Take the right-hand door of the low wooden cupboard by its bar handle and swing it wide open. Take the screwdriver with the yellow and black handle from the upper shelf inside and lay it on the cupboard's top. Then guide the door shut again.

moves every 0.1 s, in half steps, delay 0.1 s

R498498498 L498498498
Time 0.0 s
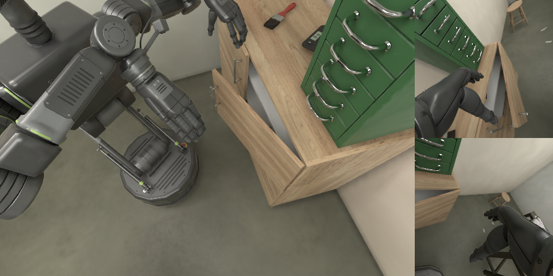C561 R468605323500600500578500438096t515488623i521606624m504606625r487607622l472604602e403568274 L497615407500600500422500562096t515512623i521394624m504394625r487393622l472396602e461617479

R498504498 L498504498e502512496
R500520498e504512498 L500518498e509534488
R500540498e506526496 L500536498e515560479
R500554496502500502500e510540492 L500552496502500502500e517580475
R500562496e512548491 L500562496e513588473
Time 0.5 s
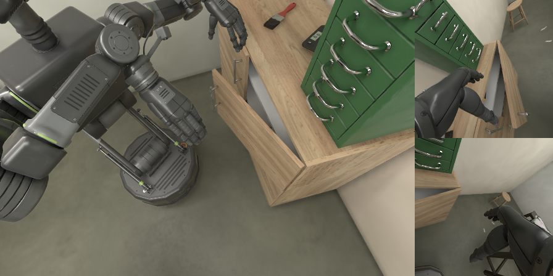C561 R468612323499600500578501438096t515488623i521606624m504606625r487607622l472604602e404573273 L497621407500600500422500562096t515512623i521394624m504394625r487393622l472396602e463627476

R500556496e514548491 L500556498e511580476
R498548498e514544493 L498548500e511570480
R498540500e516542495 L498538500e515562483
R496540502e516540495 L496540500e515562483
R496540502e516540495 L496538500e517564481
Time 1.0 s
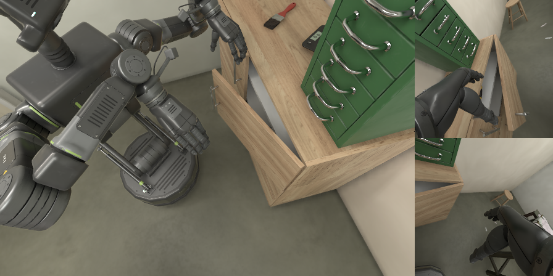C561 R468623323499600501578501438096t515488623i521606624m504606625r487607622l472604602e406581271 L497632407499600501422499562096t515512623i521394624m504394625r487393622l472396602e465641472

R494528502498500498500e514534497 L496530500500500498500e521556481
R494512502e510520498 L494512502498500498500e521538485
R494498502 Le514516493
hold
hold
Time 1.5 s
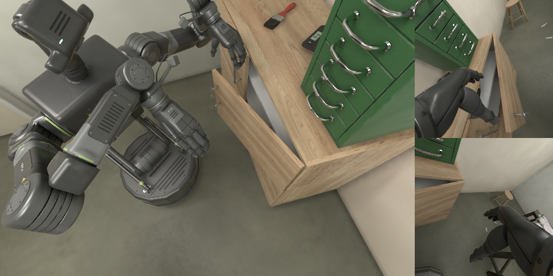C561 R468628323500600500578500438096t515488623i521606624m504606625r487607622l472604602e409588270 L497637407500600500422500562096t515512623i521394624m504394625r487393622l472396602e470651468

R498500500
hold
R500502502502498500500t500504501i500496501m500496500r500496500l500497502
R504508506508496498500t500510501i500490501m500490500r500490500l500493504e498502496
R507520516516492497500t500511501i500488501m500488500r500488500l500491504e494504492
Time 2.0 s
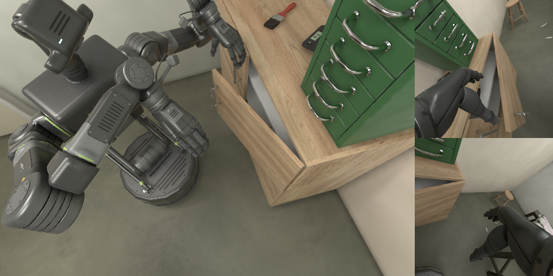C561 R468628324500600501579501438096t515491624i521602625m504604625r488604622l472602603e409588270 L497637407500600500422500562096t515512623i521394624m504394625r487393622l472396602e470651468

R515536527526488495500t500512500i500488500m500488500r500488500l501491504e497520486
R520550539536482494500t500512500i500489500m500488500r500488500l501492503e501552474
R528564549547478490500t500512500i500489500m500488500r500488500l500491502e505582468
R531572560553476488500t500512500i500489500m500488500r500488500l500488501
R529578563555476489500t500511500i500489500m500488500r500488500l500487500
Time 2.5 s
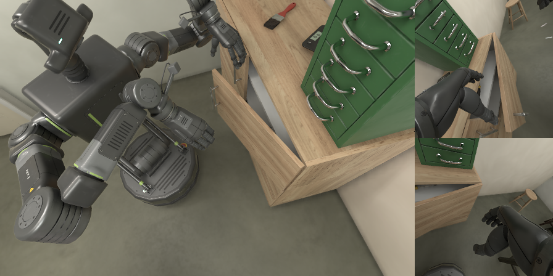C561 R474641335503595531587513452054t515512624i521581626m504581625r488581622l472584609e408601264 L497637407500600500422500562096t515512623i521394624m504394625r487393622l472396602e470651468

R529582569555474487500t500510500i500493500m500490500r500494500l500489500
R527586573555476485500t500502500i500494500m500495500r500495500l500495500
R524590577557478485500t500502500m500497500r500496500l500498500
R520592581557480483500m500499500r500497500l500499500 L498498500
R518594587557482481500t500507499i500496499m500497499
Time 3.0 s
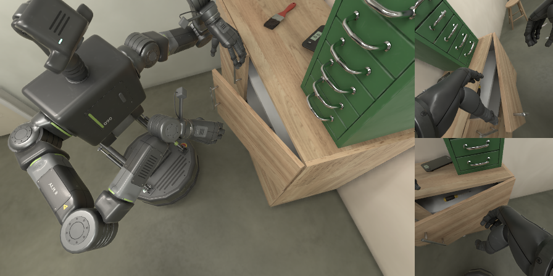C561 R480658351502575566595519475037t515520625i521571626m504572625r488572622l472574609e409625262 L497637407500600500422500562096t515512623i521394624m504394625r487393622l472396602e470651468

R512596593555484481500t500503500i500499500m500499500
R505596598553488480500t500501500i500501500
R497594604551494478500e466660581
R491590608549500478500e455662600
R483582611547504480500e444656620
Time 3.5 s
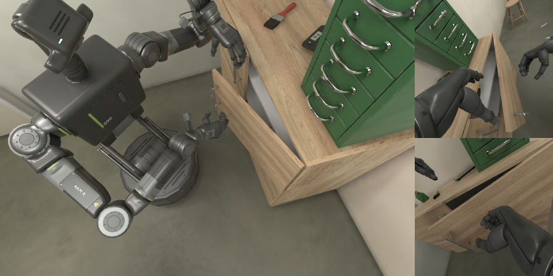C561 R482679375503540591599511492033t515523624i521571625m504571625r488572622l472574609e405659272 L497637407500600500422500562096t515512623i521394624m504394625r487393622l472396602e470651468

R481574613543508482500e442634631
R481562613537510484500e443612637
R483548607529510487500e454580630
R488530590518508493500
R495516568510506496500
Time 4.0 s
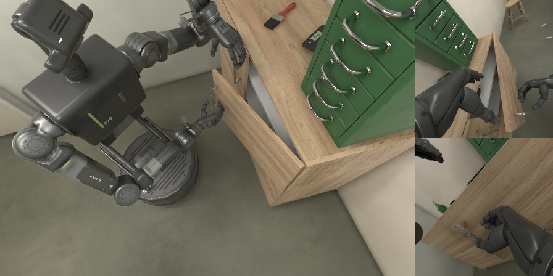C561 R479693401512511599599501488033t515523624i521571625m504571625r488572622l472574609e393688300 L497637407500600500422500562096t515512623i521394624m504394625r487393622l472396602e470651468

R500506550
R500504534502502498500
R501500518
hold
hold
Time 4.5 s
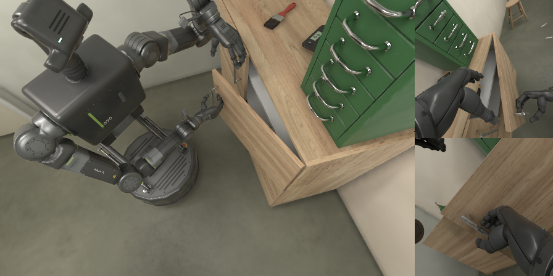C561 R479695410514507599599500486033t515523624i521571625m504571625r488572622l472574609e390692314 L497637407500600500422500562096t515512623i521394624m504394625r487393622l472396602e470651468

hold
hold
hold
R496496498
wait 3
R500500502t500501500i500498500m500498500r500498500l500498500
R500500504t500505500i500495500m500495500r500495500l500495500
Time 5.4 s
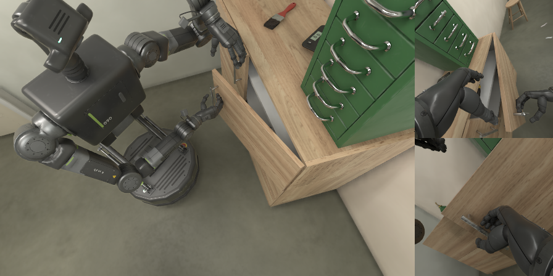C561 R479694410514507599599500486033t515523624i521571625m504570625r488571622l472573609e390692314 L497637407500600500422500562096t515512623i521394624m504394625r487393622l472396602e470651468

R500498506i500495500m500495500r500495500l500495500
Rt500504500i500495500m500495500r500495500l500495500
Rt500504500i500495500m500495500r500495500l500495500
Rt500504500i500495500m500495500r500495500l500495500
Rt500504500i500495500m500495500r500495500l500495500
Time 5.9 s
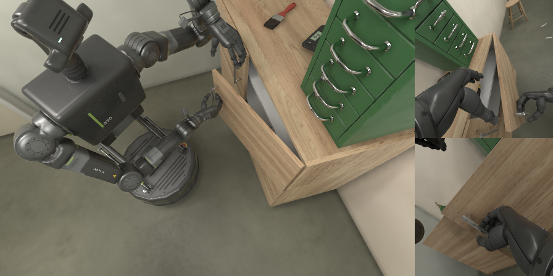C561 R479694411514507599599500486019t515529624i521563626m504562625r488563622l472565609e390692315 L497637407500600500422500562096t515512623i521394624m504394625r487393622l472396602e470651468

Rt500504500i500495500m500495500r500495500l500495500
Rt500504500i500494500m500495500r500495500l500495500
R496498498t500504500i500494500m500495500r500494500l500494500
R488498491500498500500t500504500i500494500m500495500r500494500l501494500
R479498483t500505500i500495500m500495500r500500499l501495500
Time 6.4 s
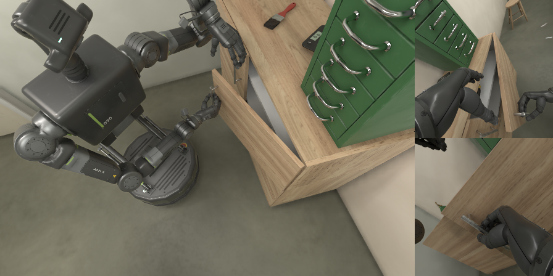C561 R478694411514507599599500486003t515536624i521554626m504554626r487555622l472556609e390692314 L497637407500600500422500562096t515512623i521394624m504394625r487393622l472396602e470651468

R463498472500496500500t500505500l500499500
R450498462500494500500t500505498i500496498m500499499r500499499l500499500
R435500445500492500500t501516493i499489495m500497497r500499500l501498499
R423500432502492500500t503526488i498484493m500494496r500497499
R418498418502492500500t503527487i498486493r501497499l501497499
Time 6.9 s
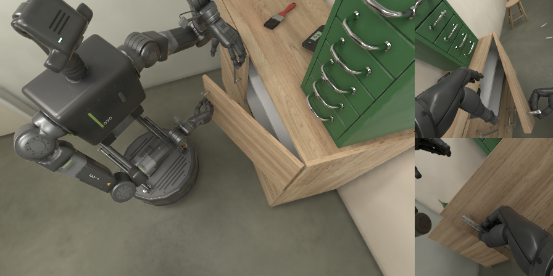C561 R468694403510508599600500490000t515539624i521550625m504550624r487555621l472554609e384693305 L497637407500600500422500562096t515512623i521394624m504394625r487393622l472396602e470651468

R416500408i500486494
R419500400500494502500i503485493
R421500396
R425500390
R429500389m501497499l501496499
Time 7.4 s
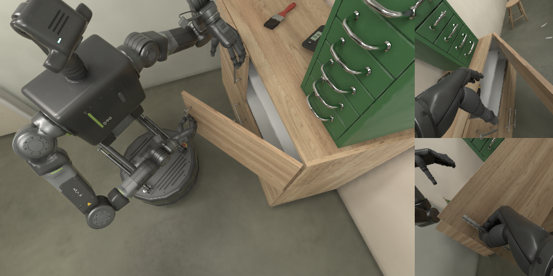C561 R449694382506508600600500494000t514540623i517550624m504548623r488553621l472555610e370688281 L497637407500600500422500562096t515512623i521394624m504394625r487393622l472396602e470651468

R437500385502500500500t504526488m501496498e459414392
R441500383502502500500e463404398
R448500381502504500500e462402410
R452500376502506502500r499500500e458402422
R458500376502506502500i502486494r500499500e457404436
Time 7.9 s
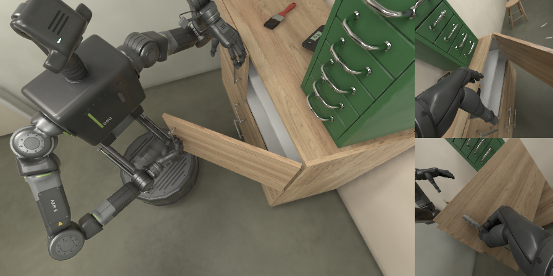C561 R434694355508508599600499492000t514540623i517550624m504547623r488553621l472555610e358670257 L497637407500600500422500562096t515512623i521394624m504394625r487393622l472396602e470651468

R464500374502506502500t503526488e456408448
R470500372502508500500t504526488i499488495r500498499l500495499
R474498371502508500500i495494497
R480500371500510500500t504523489i495493497l501495498
R486500371500510502500i498488495l503494498
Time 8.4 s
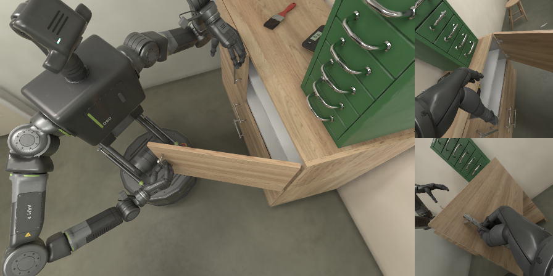C561 R427694326514507599599499486000t514544622i522550625m504548623r488551620l471555610e347650246 L497637407500600500422500562096t515512623i521394624m504394625r487393622l472396602e470651468

R492500371500512502500t505521490i498487494
R496500372502512502500i498486494
R502500372500514500500i497487494
R506500372500514502500i496488495
R512498374500516502500m500495498l503494498
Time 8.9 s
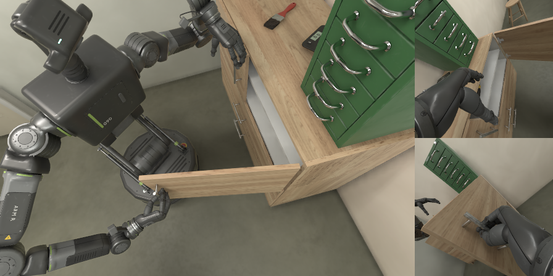C561 R428694296524507597597499476000t515546622i525549625m504548623r488551620l472554610e340640243 L497638407500600500422500562096t515512623i521394624m504394625r487393622l472396602e470651468

R516498375500516502500t504518491i496486494
R520500381500516502500i498482492e516492495
R521500387500516502500e522494495
R519498401500514500500t504516492m501495497l504492497
R516498417500512500500
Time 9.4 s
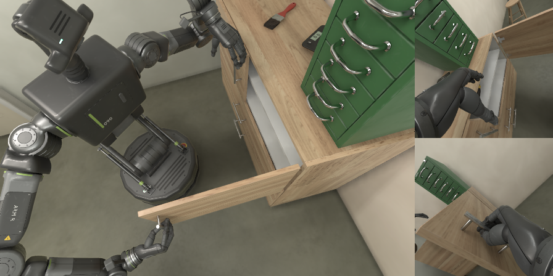C561 R435694267535507593594500465000t515548621i524551626m504547624r488551620l472556610e344638242 L497638407500600500422500562096t515512623i521394624m504394625r487393622l472396602e470651468

R507498436500510502500t503519490l501495498
R502498452500510502500m501495498l501496498
R496500468
R491500480
R489500487t503518491l501496499
